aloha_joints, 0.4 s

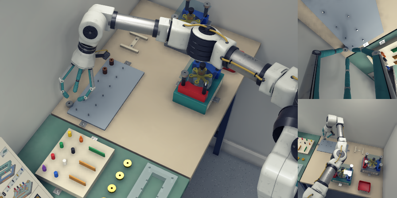R joints 91 13 -74 37 -91 82 86, 780 -7 56, 12 31 -94, -46 86 22, 36, tips 0 -25 199, 21 12 199, -21 12 199. Torso joints 285. Base. Camera 48 793 1439, 29 -53 -80, -85 -52 4
[1.582, 0.234, -1.289, 0.654, -1.588, 1.433, 1.498, 0.21, 0.000, -0.025, 0.199, 0.021, 0.012, 0.199, -0.021, 0.012, 0.199, 0.285, 0.000, 0.000, 0.000]

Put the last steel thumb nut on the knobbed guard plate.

[1.584, 0.163, -1.286, 0.532, -1.589, 1.401, 1.455, 0.21, 0.000, -0.024, 0.199, 0.021, 0.013, 0.199, -0.021, 0.012, 0.199, 0.285, 0.000, 0.000, 0.000]
